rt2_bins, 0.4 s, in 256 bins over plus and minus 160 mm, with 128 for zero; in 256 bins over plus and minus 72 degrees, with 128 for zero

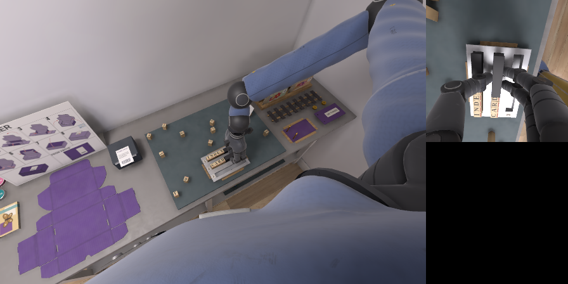R 470 -247 61, -2 0 -100, -98 -17 2, 16, tips 0 -19 176, 15 19 178, -15 19 178. Head -19 60. Camera 119 -29 897, 46 -16 -87, -33 -95 0

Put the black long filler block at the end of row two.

0 128 128 127 128 128 128 229 128 121 130 128 134 130 128 133 129 128 128
